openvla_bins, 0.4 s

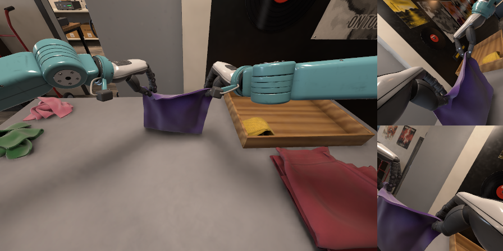R 61 -112 466, -34 33 88, -8 -94 33, 0, tips 15 36 125, 21 49 125, 5 50 127. L -119 -111 466, 28 42 86, -56 80 -21, 2, tips 14 -37 125, 21 -54 126, 4 -54 126. Base. Head 0 43. Camera 1280, 0 -73 -68

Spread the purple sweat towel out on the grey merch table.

128 174 128 129 140 124 0 128 128 128 128 128 128 128 128 128 128 173 128 121 121 129 0 128 128 128 128 128 128 128 128 128 128 128 128 128 128
